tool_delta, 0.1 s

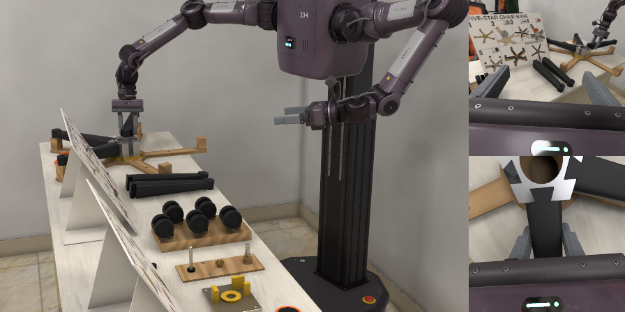R -396 658 2314, 0 98 -20, -100 0 -1, 41. L 138 455 1760, -94 15 30, 31 2 95, 110. Base. Camera 735, 0 31 95, 100 0 0

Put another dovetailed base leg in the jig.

R499500504500500500488 L500500500500500500500 B500500500
